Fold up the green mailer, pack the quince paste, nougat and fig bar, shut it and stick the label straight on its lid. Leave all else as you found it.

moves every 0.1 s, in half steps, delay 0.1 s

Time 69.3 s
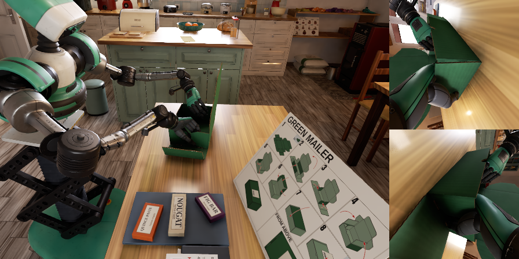C532 R504645460566573481517510598002t516536625i522553626m504552623r488549620l473550608e434594371 L515643517565575489517500599004t512461623i520442623m504442624r488441621l473440609e412616571

R506496501t500497500i500504500m500504500r500504500l500504500 Ll500501500
R502470496t499491500i500512499m500510501r500510500l499511500 Lr500503499l500502500
R496430491t499484499i499514499m500514501r500514501l499519501 L502516496
R490404483t499489500m500512502r500512501 Ll500501500
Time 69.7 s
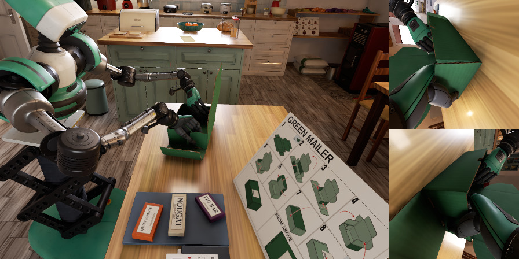C532 R504638460566573481517510598019t515528624i522564625m504562624r488558621l472561609e433591370 L515643517566575488518500598004t513461623i521442623m505441624r487440621l473440609e412616571

R488398474t500495500i499506500r500511501
R487414452506502501500t500501500i500501500l501504500
R487434428514504502500t500505500m500499500r500502500l501499500e446466436
R487460403524506505500t500507500i500495500m500495500r500495500l500494500
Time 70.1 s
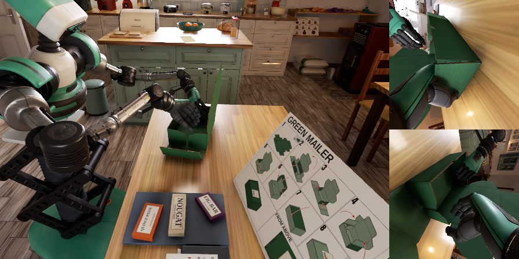C532 R500619448565574485518504598028t515525624i521569625m504568625r488568621l473570609e427583361 L515643517566575488518500598004t513460623i521442623m505441624r487440621l473440609e412616571

R488480392530508508500t500505500r500495500l500495500
R488500388535508507500t500504500i500495500m500495500r500495500l500495500
R488512388535508507500t500504500i500495500m500495500r500495500l500494500
R484524393535508507500i500495500m500495500r500495500
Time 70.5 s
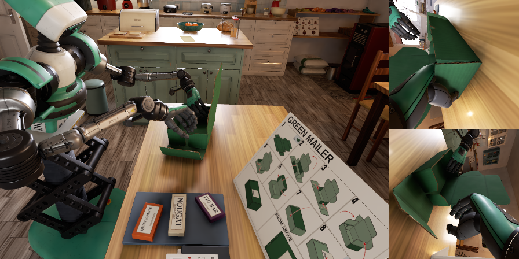C532 R497618429562579498523484596018t515530624i521564625m504562625r488562622l473564609e406581346 L515643517566574488518500598004t513460623i521442623m505441624r487440621l473440610e412616571

R481534400535508507500t500503500i500495500m500495500r500495500l500494500
R481546423534508505500t500504500i500495500m500495500r500495500l500494500
R481556460528508504500t500504500i500495500m500495500r500495500l500494500
R481562487525506504500t500504500i500495500m500494500r500495500l500495500
